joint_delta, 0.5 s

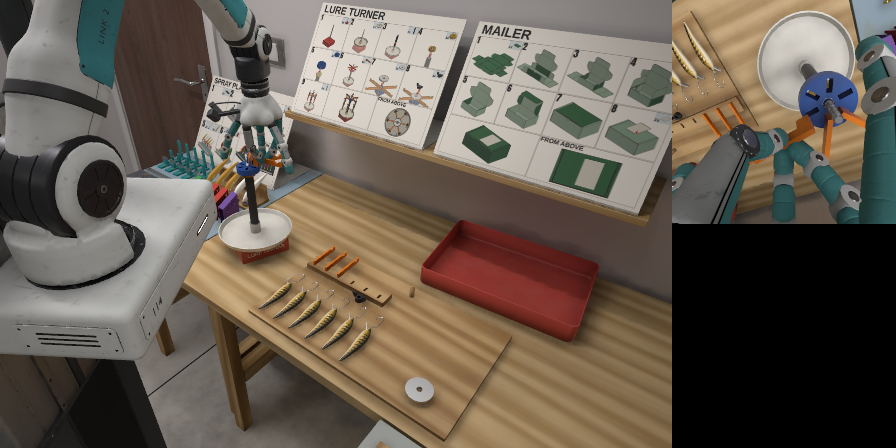R joints -77 28 105 0 47 10, 180 510 1096, 1 0 -100, 39 92 0, 2, tips 0 -8 146, 89 -29 145, 6 8 146, -6 7 147, -90 -30 144. Torso joints 835. Base. Camera 420 -452 1561, -6 83 -56, 100 7 -1

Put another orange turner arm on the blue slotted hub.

R490500494507505537498t500516489i501500499m491488491r510487490l500500500 B500500500
